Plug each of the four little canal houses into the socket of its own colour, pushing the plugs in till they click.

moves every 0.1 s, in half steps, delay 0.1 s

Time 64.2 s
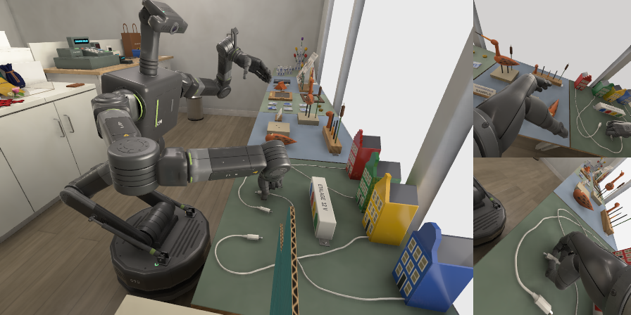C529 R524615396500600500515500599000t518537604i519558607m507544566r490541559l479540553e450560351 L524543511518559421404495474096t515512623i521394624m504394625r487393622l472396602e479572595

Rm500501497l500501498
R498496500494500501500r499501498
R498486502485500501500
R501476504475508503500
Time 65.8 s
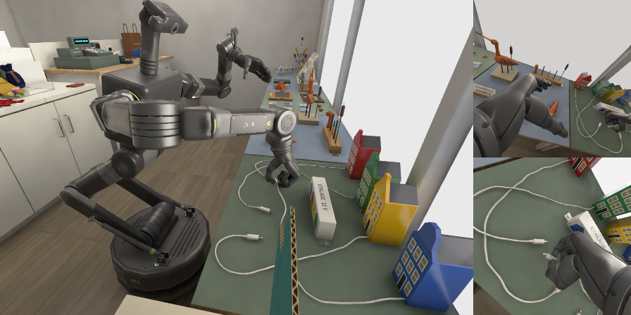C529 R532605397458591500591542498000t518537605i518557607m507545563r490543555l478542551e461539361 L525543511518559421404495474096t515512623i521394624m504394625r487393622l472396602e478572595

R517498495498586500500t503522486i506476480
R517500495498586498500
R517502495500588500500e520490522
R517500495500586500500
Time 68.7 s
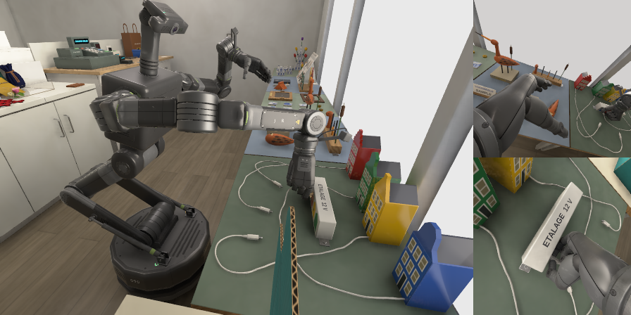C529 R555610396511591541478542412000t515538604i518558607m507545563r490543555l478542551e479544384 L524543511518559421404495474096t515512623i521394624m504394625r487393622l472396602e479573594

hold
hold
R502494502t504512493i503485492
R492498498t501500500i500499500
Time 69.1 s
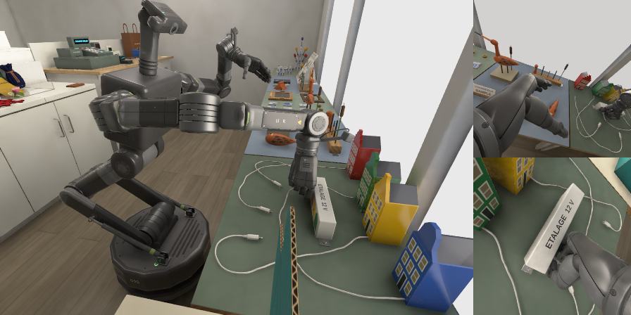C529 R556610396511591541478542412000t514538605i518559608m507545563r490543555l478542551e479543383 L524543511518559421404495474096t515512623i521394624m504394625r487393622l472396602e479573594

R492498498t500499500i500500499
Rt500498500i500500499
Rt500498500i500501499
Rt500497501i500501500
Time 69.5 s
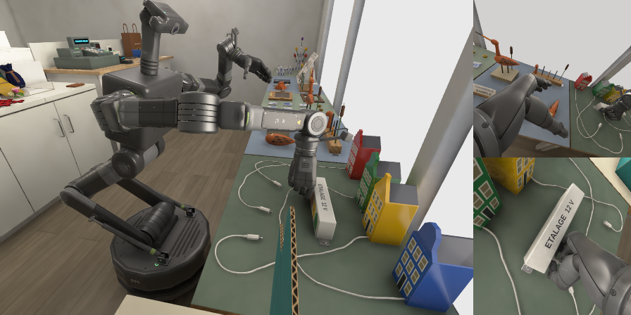C529 R555610396512591541479542412001t514536605i518561608m507545563r490543555l478542551e478543382 L525543512518559421404495474096t515512623i521394624m504394625r487393622l472396602e479573595

Rt501492501i499506500m500499504r500500503l500498503
Rt502494501i499506500m500498507r500499504
Rt502496501m500499507r500498507l501498506
R496498497t502499501i500501500m499500506r500499504l501500504
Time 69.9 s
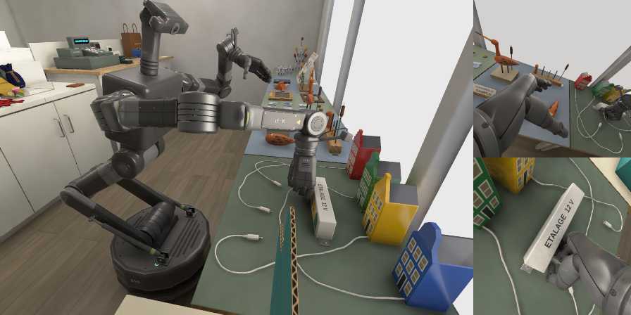C529 R555610397512591541479542412011t516529606i517567608m507543568r490542559l478540553e478543382 L525543512518559421404495474096t515512623i521394624m504394625r487393622l472396602e479573595

R495498497i500499500m499501504l501500502
Rm500501503r500500502l500500502
hold
Rm500500501r500500502l500500502
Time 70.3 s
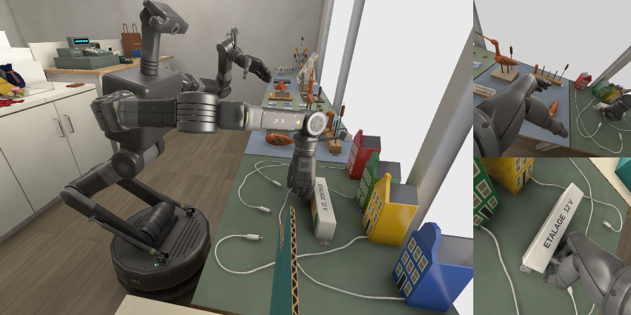C529 R555610396512591541479542412012t517528607i517567608m506544573r490541563l478540558e478543381 L525543512518559421404495474096t515512623i521394624m504394625r487393622l472396602e479573595

Rr500500502
R496494497
R491486492r500499501l501499501e498486500
R477476483e484478480
R456470473498500498500e464472454
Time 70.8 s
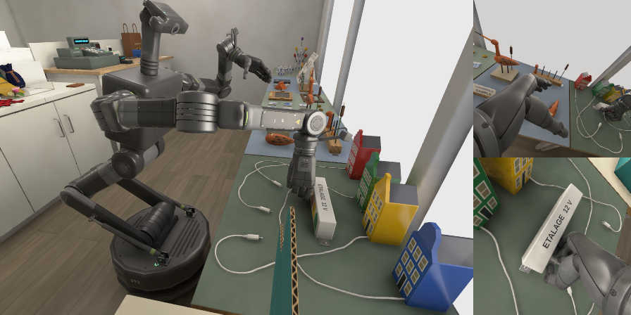C529 R554609396512591541479542412011t517528607i517566608m506544574r490541566l478539559e477541381 L525543512518559421404495474096t515512623i521394624m504394625r487393622l472396602e479572595

R433476460499500496500e443474427
R411484447499498494500e425472414
R397490443499498494500
R389494441497498493500
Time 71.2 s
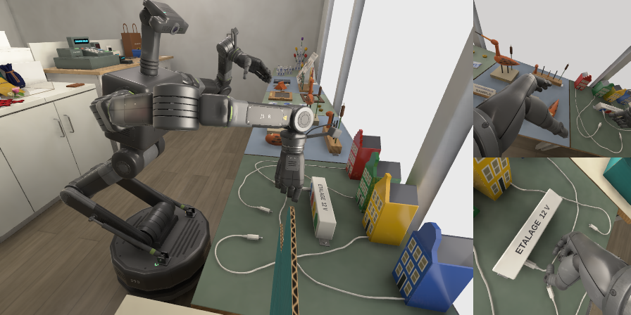C529 R540604387515591540481542411011t517528607i517566608m506544574r490540566l479539560e461534363 L525543511518559421404495474096t515512623i521394624m504394625r487393622l472396602e479572595

R391496443497500493500
R396496447499500494500
R416496459499498496500e416506451
R441498470498498498500e438502471
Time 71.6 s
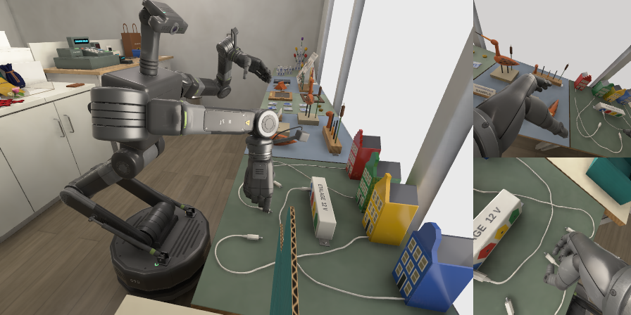C529 R519603376520590539484542411011t517528607i517566608m506544574r490540566l479539560e441535348 L524543511518559421404495474096t515512623i521394624m504394625r487393622l472396602e479572595

R467498483
R483498493500500500500
R493496496
hold
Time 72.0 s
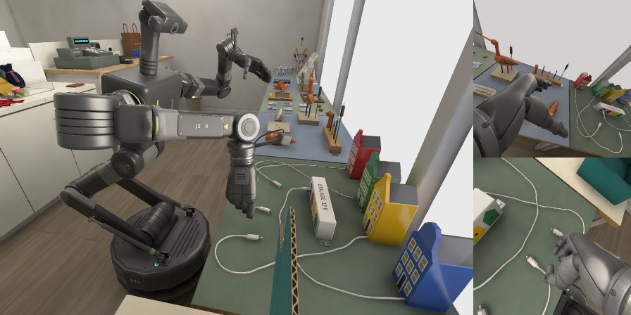C529 R513604373520590538485542410011t517528607i517566608m506544574r490540566l479539560e436535346 L525543511518559421404495474096t515512623i521394624m504394625r487393622l472396602e479573595

hold
hold
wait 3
R500498502
R502498502
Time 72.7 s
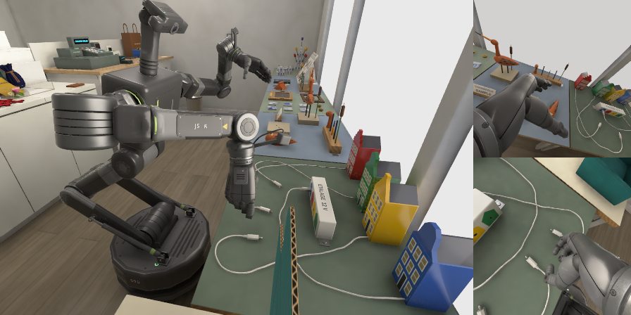C529 R513603373520590538485542410011t517528607i517566608m506544574r490540566l479539560e436535346 L524543511518559421404495474096t515512623i521394624m504394625r487393622l472396602e479572595

hold
hold
hold
R503502505491502504500
R512508511482504509500
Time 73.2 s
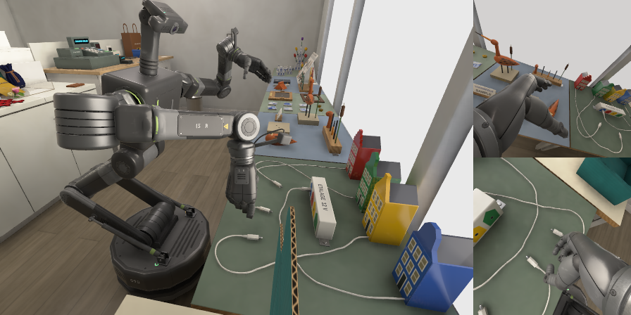C529 R513603373520590538484541410011t517528607i517566608m506544574r490540566l479539560e437534347 L524543511518559421404495474096t515512623i521394624m504394625r487393622l472396602e479572595

R526518522466510518500
R535524527456514526500
R535530527456514528500
R528532522465512522500e600508583
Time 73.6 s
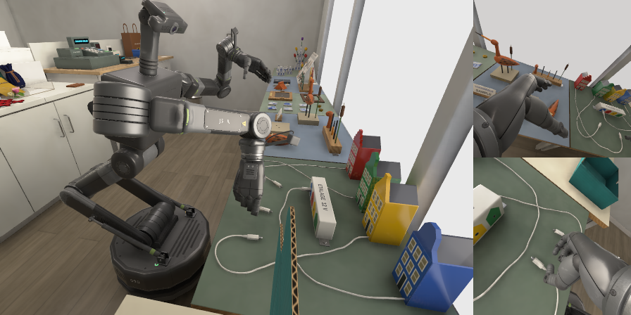C529 R517607375511598518475520405011t517528607i517566608m506544574r490540566l479539560e452532356 L524543511518559421404495474096t515512623i521394624m504394625r487393622l472396602e479572595

R514530513477506512500
R503526505491502506500
R498520498498502502500
R498512498t500502500i500497500
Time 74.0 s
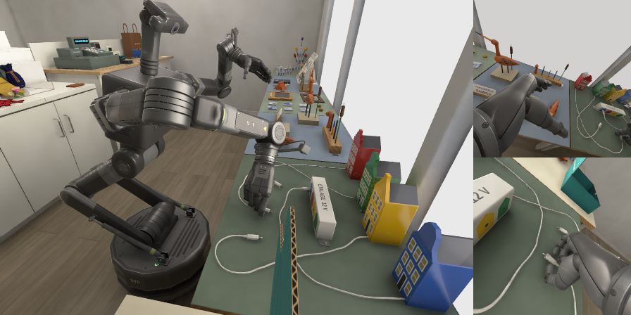C529 R521614378500600500469500405011t517528607i517566608m506544574r490540566l479539560e466535368 L525543512518559421404495474096t515512623i521394624m504394625r487393622l472396602e479572595

Rt501505500i501495500
R498502500t500504500
Rt500503500i500495500
Ri500495500
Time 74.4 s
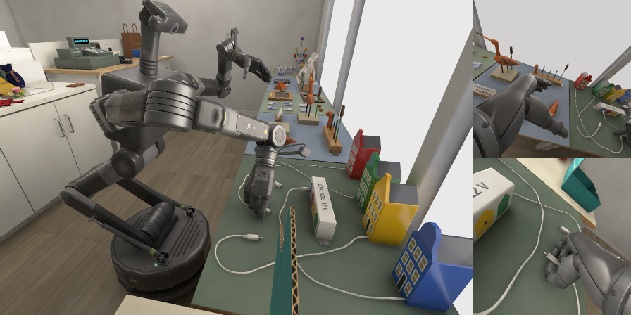C529 R521615378500600500468500405005t517532607i518562608m506543574r490540566l479539560e467535368 L524543512518559421404495474096t515512623i521394624m504394625r487393622l472396602e479572595

Rt500502500
Rt500502500i500495501
Rt501503498i501496498l500500499
Rt502514491i503486491m500500497r500501498l500500498
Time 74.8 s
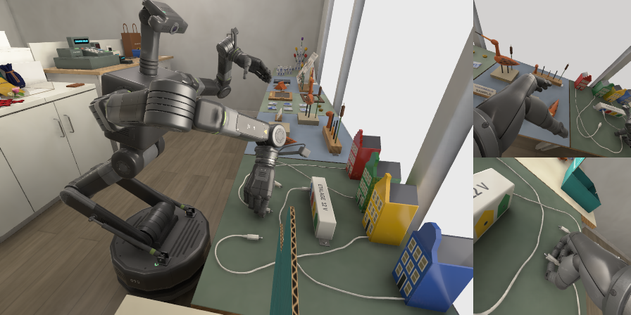C529 R521615378500600499468499405002t517533607i518558608m506543574r490540566l479539560e466535368 L525543512518559421404495474096t515512623i521394624m504394625r487393622l472396602e479572595

Rt503523484i505479484r500500497l501500497
Rt504524484i505478484m500500497r500500497
Rt504524485i505477484m500500497r500500497l501501497
Rm500500497r500500497
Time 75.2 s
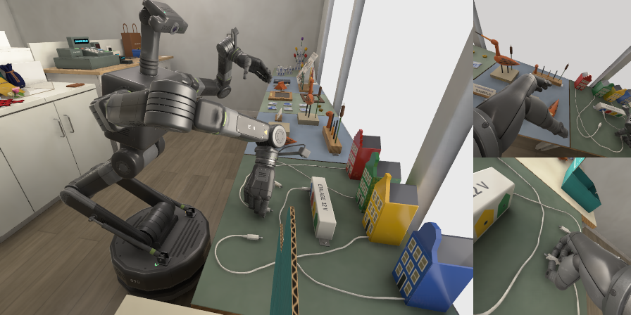C529 R521615378500600500468500405000t518536604i519557606m506544571r490540563l479539557e467535368 L525543511518559421404495474096t515512623i521394624m504394625r487393622l472396602e479572595

Rm500500497r500500497l500500498
Rm500500497r500500497l500500498
hold
Rm500500497r500501498l500501498
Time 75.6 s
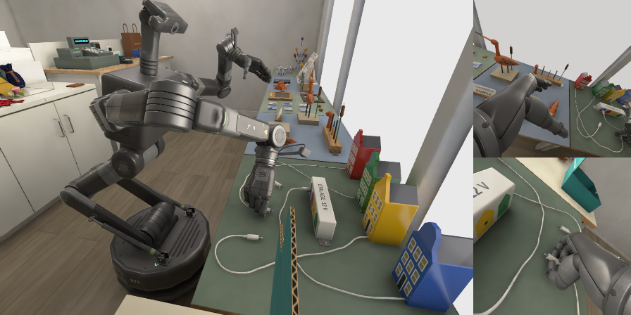C529 R521615378500600500469500405000t518537605i519557607m506544566r490540559l479540553e467535368 L525543512518559421404495474096t515512623i521394624m504394625r487393622l472396602e479572595

hold
hold
R498490500511498498500i506477483m500501498r499501499l500501499
R500478498520498494500
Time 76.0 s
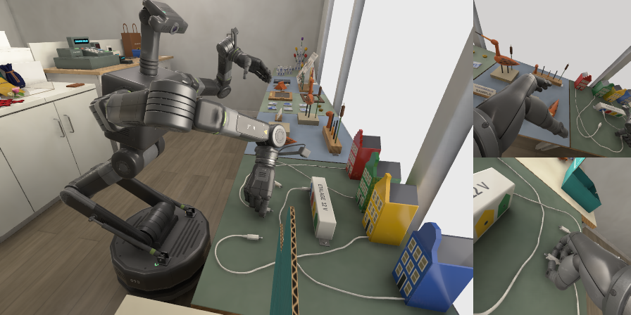C529 R521615378500600500469500405000t518537605i519557607m506544564r490541558l479540552e467535368 L525543512518559421404495474096t515512623i521394624m504394625r487393622l472396602e479572595

R517460505531498490500
R540454516537496489500r500501499l500501499
R568464526541492490500
R586486529538490491500e528520522
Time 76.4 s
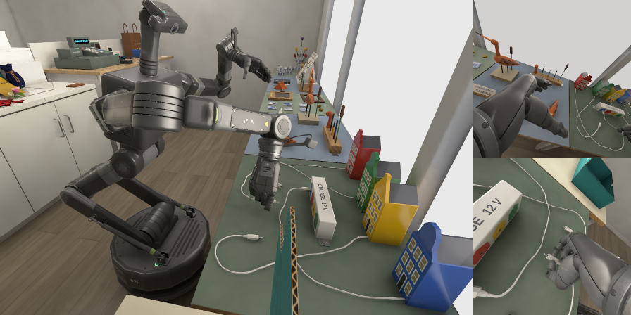C529 R529607382507596526473526407000t518537605i519557607m506545562r490542556l478542551e462535364 L524543511518559421404495474096t515512623i521394624m504394625r487393622l472396602e479572595

R587504526530490494500e542528535
R578512518522492494500e547528542
R553512509e534526533
R530506502e522518523
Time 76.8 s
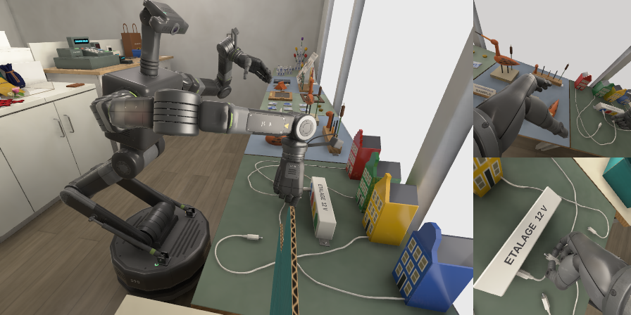C529 R545609386508591541479542412000t518537605i519557607m506545562r490542556l478542551e471540371 L525543511518559421404495474096t515512623i521394624m504394625r487393622l472396602e479572595

R511502498e510510512
hold
hold
Ri506476482r500501500
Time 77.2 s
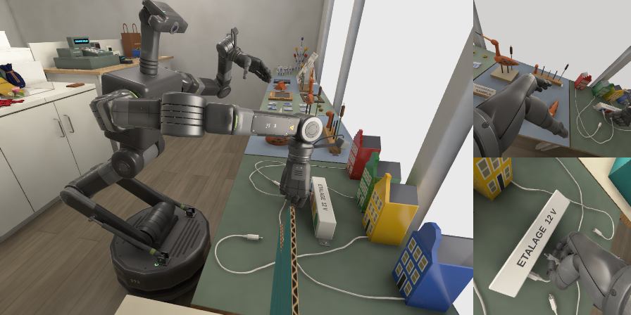C529 R547609386508591541479542412000t518537605i519557607m506545562r490542556l478542551e472541372 L524543512518559421404495474096t515512623i521394624m504394625r487393622l472396602e478572595

hold
R503498496501498496500
R513498496500496492500
R519500496500494492500
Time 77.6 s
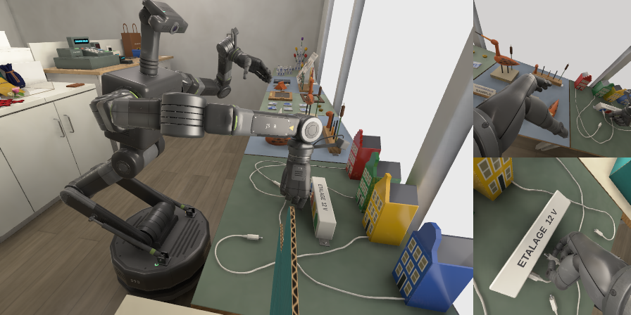C529 R548610386510591541481542411000t518537605i519557607m506545562r490543556l478542551e471541372 L525543511518559421404495474096t515512623i521394624m504394625r487393622l472396602e478572595

R519500498499496494500
R521498498
R532494504
R534490505
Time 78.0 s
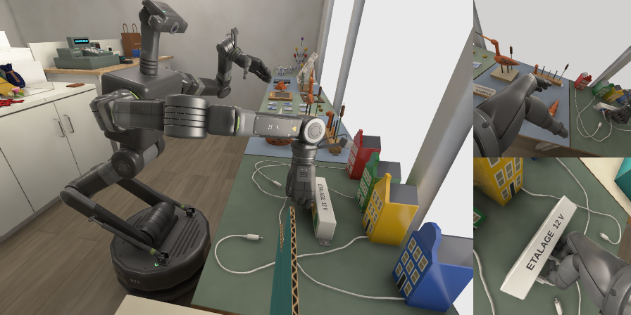C529 R552610385511591541483542411000t516537604i518557607m506545562r490543556l478542551e474543375 L524543511518559421404495474096t515512623i521394624m504394625r487393622l472396602e478572595

R527490505
hold
hold
R502496500t505517489i505480486
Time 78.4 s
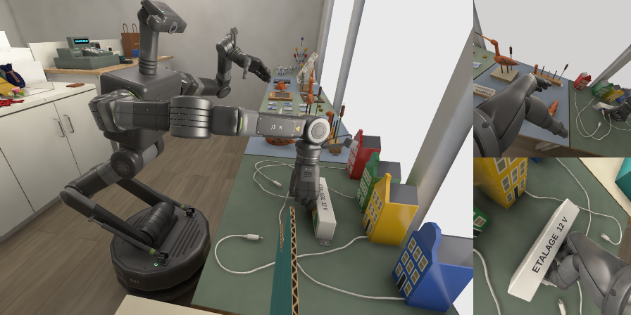C529 R554610385511591541482542411000t515538604i518558608m506545562r490543556l478542551e475544377 L524543511518559421404495474096t515512623i521394624m504394625r487393622l472396602e479572594

R494498499t502506497i502492496
R492498498500498500500t500499500i500500501
Ri500501500
Rt500499500i500501500
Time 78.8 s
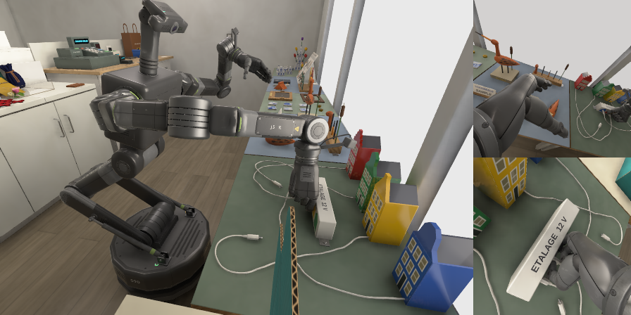C529 R554610385512591541483542411001t515536604i518560609m506545562r490543556l478542551e474543375 L525543512518559421404495474096t515512623i521394624m504394625r487393622l472396602e478572595

Rt500498500i500501499
Rt500494501i499505499m500500502r500499501l500499501
Rt501490503i499507499m500499506r500500503
Rt501494501i499505499r500499504l501498505
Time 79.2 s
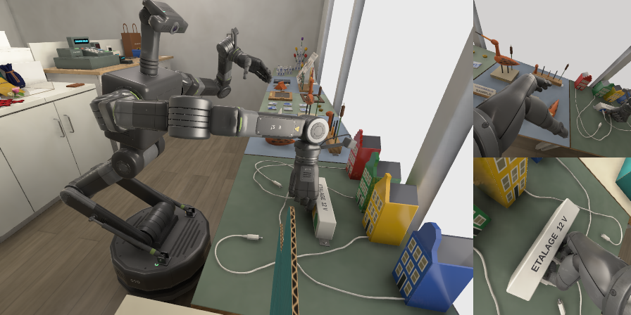C529 R553610385511591541484542411010t515530606i517565608m506544565r490542557l478541551e474543375 L525543512518559421404495474096t515512623i521394624m504394625r487393622l472396602e478572595

Rt502498501i500501500m500500506r500499503l501499503
R496492497m500500506r500497504l501499506
R491484492r500498504
R477476481m500500503l500499504
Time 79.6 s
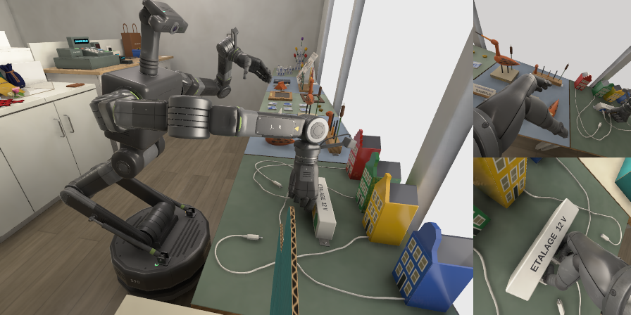C529 R553609385511591541484542411012t517528606i517566608m506543573r490540563l479539558e474543375 L525543512518559421404495474096t515512623i521394624m504394625r487393622l472396602e478572595

R458472465500498498500r500500502e460474455
R435476448498496498500r500500502e441470437
R418484433498494498500e420478423
R407490426499492496500e406488418
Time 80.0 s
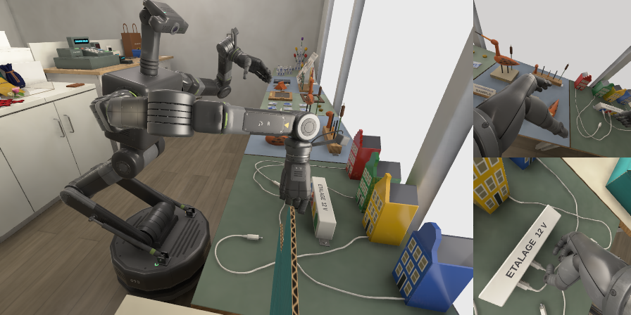C529 R541604376512591540486542410012t517528607i517566608m506544574r490540565l478539560e462537363 L524543512518559421404495474096t515512623i521394624m504394625r487393622l472396602e478572595

R401496423499492496500e401494423
R403494425499492496500
R401494423498492498500
R403496425498492498500
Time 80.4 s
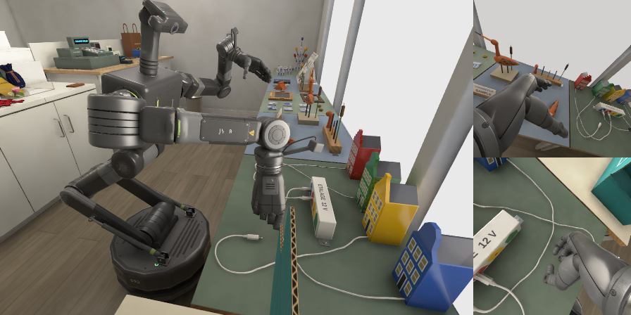C529 R521604360512591540493541409012t517528607i517566608m506544574r490540566l478539560e440537348 L524543511518559421404495474096t515512623i521394624m504394625r487393622l472396602e478572595

R408496429498492498500
R420496439498494498500
R445496458498496498500
R470496478
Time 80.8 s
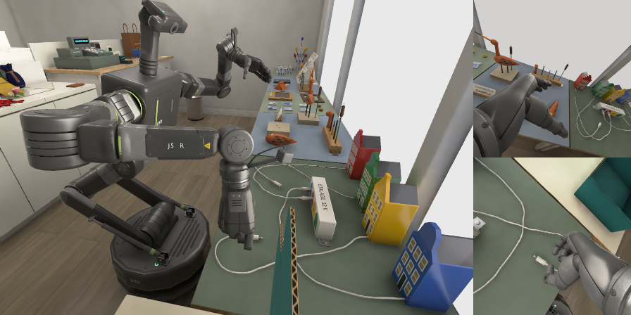C529 R507603348512591540497541409012t517528607i517566608m506544574r490540566l478539560e425541342 L524543511518559421404495474096t515512623i521394624m504394625r487393622l472396602e479572595

R485498491500498500500
R493498496
hold
hold
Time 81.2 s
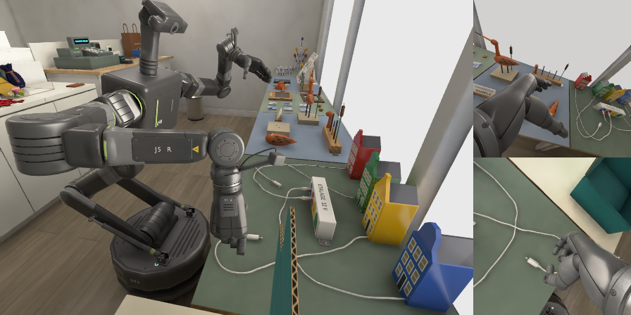C529 R504603346512591540499541409012t517528607i517566608m506544574r490540566l478539560e420542340 L525543511518559421404495474096t515512623i521394624m504394625r487393622l472396602e479572595

hold
R505502507491500502500
R509508514478502506500e535484507
R520518524463502511500e568474518
R527524530452504515500e590478530
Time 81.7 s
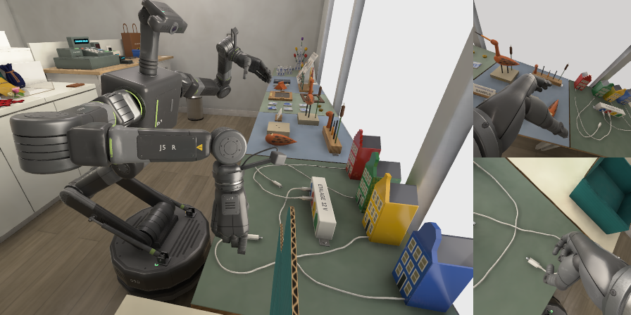C529 R505605347510594531497532405012t517528607i517566608m506544574r490540566l478539560e426540342 L524543511518559421404495474096t515512623i521394624m504394625r487393622l472396602e479572595

R527530530454506515500e597496534
R521534527461506513500e584510531
R511532515476504507500e556508524
R503526505e528508512
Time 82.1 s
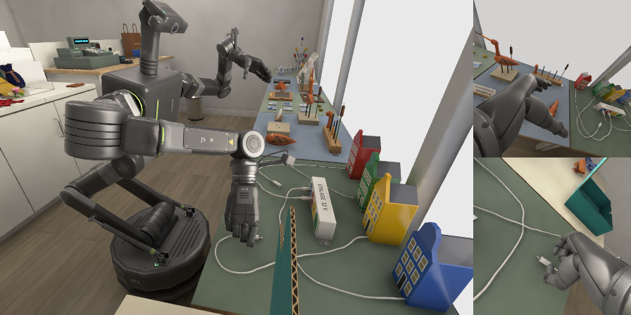C529 R510612352501600502492502400012t517528607i517566608m506544574r490540566l478539560e443540348 L525543511518559421404495474096t515512623i521394624m504394625r487393622l472396602e479572595

R498516500
R498512500t500503500i500497500
Rt500505500i500495500
hold
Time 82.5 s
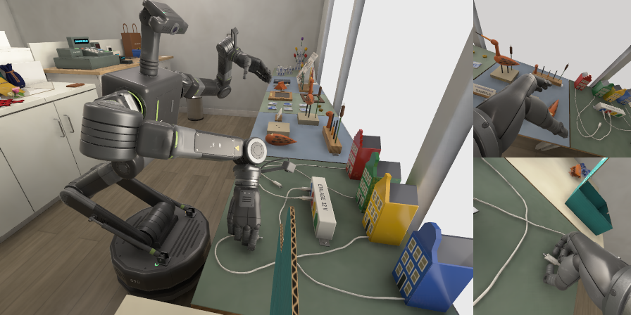C529 R510615352500600500491500400010t517529607i518565607m506544574r490540566l478539560e444541349 L524543511518559421404495474096t515512623i521394624m504394625r487393622l472396602e479572595

Ri500495500
Ri500495500
Rt500502500
Rt500502500i500496501
